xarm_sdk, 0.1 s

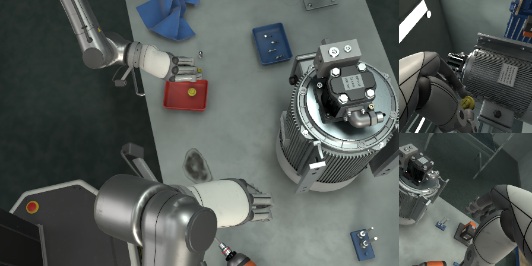R 556 -180 675, 0 0 -100, 100 0 0, 104, tips 9 -10 133, 25 112 135, 7 113 135, -11 113 131. L 597 244 285, 87 -3 -50, -33 71 -62, 11, tips 17 -31 122, 18 -69 124, 7 -48 73, -11 -45 64. Camera 519 -333 1492, 4 33 -94, 97 -22 -4
right.set_servo_cartesian([556.3, -180.0, 675.0, -179.9, 0.0, 90.0])
right.set_gripper_position(850)
right.move_thumb(8.8, -9.9, 133.1)
right.move_index(24.9, 112.2, 134.9)
right.move_middle(6.5, 112.7, 135.3)
right.move_ring(-11.4, 113.1, 131.4)
left.set_servo_cartesian([597.4, 244.3, 285.1, -128.5, 37.3, -117.9])
left.set_gripper_position(86)
left.move_thumb(16.6, -31.4, 122.0)
left.move_index(18.0, -68.6, 124.0)
left.move_middle(6.9, -47.7, 72.5)
left.move_ring(-11.0, -44.7, 64.3)

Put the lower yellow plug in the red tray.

right.set_servo_cartesian([556.3, -180.0, 675.2, -179.9, 0.0, 90.0])
left.set_servo_cartesian([584.7, 256.9, 257.5, -139.4, 32.6, -124.2])
left.set_gripper_position(0)
left.move_thumb(16.5, -35.3, 121.0)
left.move_index(18.0, -66.4, 122.9)
left.move_middle(6.9, -47.9, 72.5)
left.move_ring(-11.0, -44.7, 64.5)
